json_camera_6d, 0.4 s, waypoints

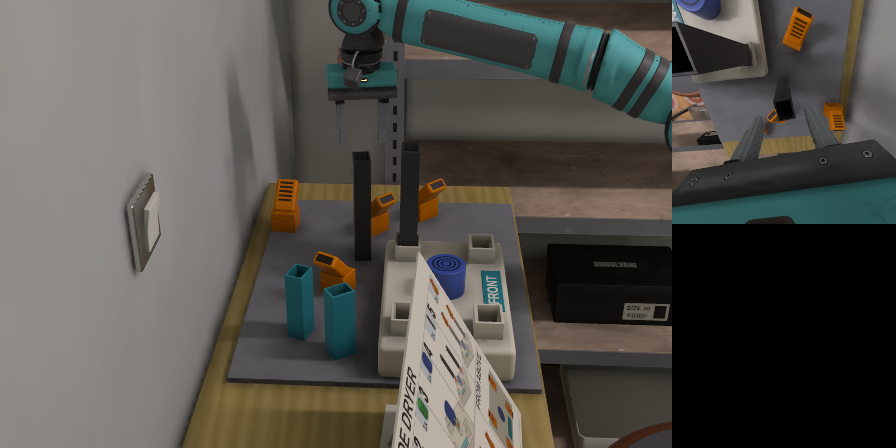R 43 -148 1545, 2 87 48, -100 4 -3, 56. Base. Camera 873, -2 -87 -49
{"arm": {"position": [0.043, -0.148, 1.545], "rotation": [0.049, 0.483, -0.874, -0.999, 0.043, -0.032], "gripper": 0.056}, "base": [0.000, 0.000, 0.000]}

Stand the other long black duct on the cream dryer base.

{"arm": {"position": [0.044, -0.088, 1.580], "rotation": [0.056, 0.485, -0.873, -0.998, 0.045, -0.039], "gripper": 0.056}, "base": [0.000, 0.000, 0.000]}
